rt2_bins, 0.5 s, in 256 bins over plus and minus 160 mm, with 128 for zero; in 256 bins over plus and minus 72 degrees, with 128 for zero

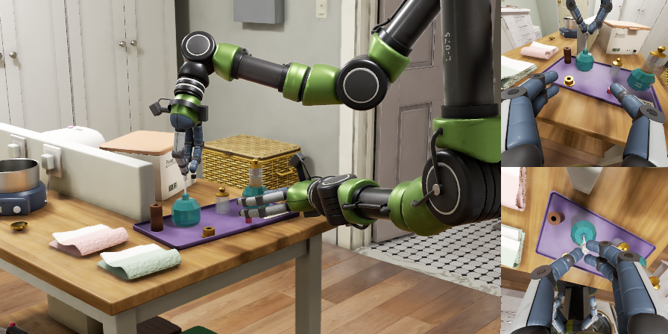R 640 -95 133, 6 -4 -100, 4 -100 4, 1, tips 0 -10 146, 12 11 147, -12 6 146. L 469 -64 84, 95 -17 -24, -18 -98 0, 77, tips 0 47 145, 12 -46 147, -12 -46 147. Base. Camera -58 1262 532, 37 -89 -26, -93 -37 -1

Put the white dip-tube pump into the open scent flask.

0 128 128 100 128 128 128 255 128 128 128 128 128 128 128 128 128 128 128 128 128 128 128 99 128 128 128 128 128 128 128 128 128 128 128 128
